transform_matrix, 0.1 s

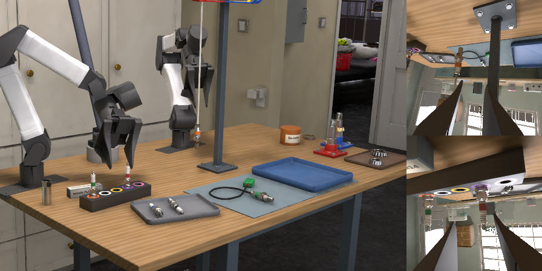R 296 -197 86, 80 -34 -49, 33 94 -11, 55. L 231 192 188, 63 -43 -65, 59 80 5, 33. Camera 1371 -1184 514, -62 75 -23, 77 64 4
right matrix: -0.492 0.334 0.804 0.296 0.078 0.937 -0.341 -0.197 -0.867 -0.105 -0.487 0.086; gripper: 0.055
left matrix: -0.500 0.594 0.630 0.231 0.418 0.803 -0.425 0.192 -0.759 0.051 -0.649 0.188; gripper: 0.033

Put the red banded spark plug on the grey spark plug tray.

right matrix: -0.477 0.333 0.813 0.293 0.073 0.937 -0.341 -0.196 -0.876 -0.103 -0.472 0.084
left matrix: -0.485 0.619 0.619 0.228 0.433 0.784 -0.445 0.186 -0.760 0.052 -0.648 0.188
